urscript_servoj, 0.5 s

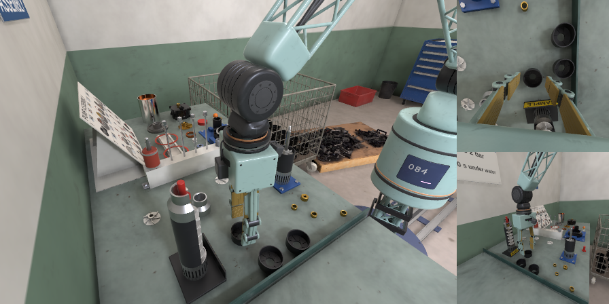R joints 25 49 89 0 42 10, 820 -364 59, 0 0 -100, 57 82 0, 74. Torso joints 144. Base. Camera 1116 -163 508, -64 -53 -55, -63 78 -1
servoj([0.4305, 0.8537, 1.5511, -0.0035, 0.7346, 0.1751])
rq_move(148)
set_torso([0.144])
set_base([0.000, 0.000, 0.0000])

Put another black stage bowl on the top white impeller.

servoj([0.4307, 0.8762, 1.5579, -0.0031, 0.7025, 0.1748])
set_base([0.000, 0.000, -0.0001])
